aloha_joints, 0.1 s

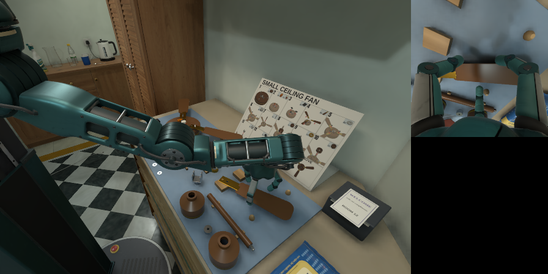R joints 3 57 37 40 -109 69, 626 45 44, 4 6 -100, 43 -90 -4, 79, tips 0 -43 153, 37 21 153, -50 29 153. Torso joints 662. Base. Camera 441 -378 566, 3 81 -58, 100 -6 -2
[0.057, 0.990, 0.651, 0.705, -1.909, 1.204, 0.53, 0.000, -0.043, 0.153, 0.037, 0.021, 0.153, -0.050, 0.029, 0.153, 0.662, 0.000, 0.000, 0.000]

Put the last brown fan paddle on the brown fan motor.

[0.061, 0.980, 0.629, 0.703, -1.880, 1.172, 0.53, 0.000, -0.043, 0.153, 0.037, 0.021, 0.152, -0.050, 0.029, 0.153, 0.662, 0.000, 0.000, 0.000]
